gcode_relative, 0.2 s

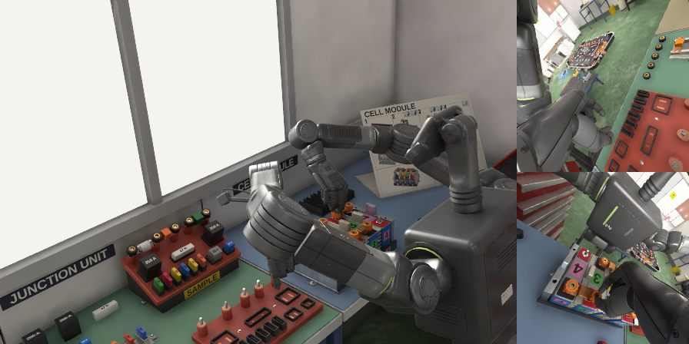R 443 -24 987, 0 0 -100, -99 14 0, 1, tips 15 35 124, 16 59 125, 6 43 74, -10 40 66, -21 39 59. L 328 331 1004, 0 0 -100, 83 -56 0, 20, tips 15 -22 124, 15 -71 126, 7 -43 74, -10 -40 66, -22 -39 59. Base. Camera -412 1020 1724, 68 -61 -41, -69 -72 -8

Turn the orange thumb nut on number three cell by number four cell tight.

T1 G91 G1 X-0.4 Y-0.4 Z-2.7 A-0.1 B0.0 C-16.2 S1.1
T2 G91 G1 X-0.3 Y0.3 Z0.0 A0.0 B0.0 C0.0 S20.2
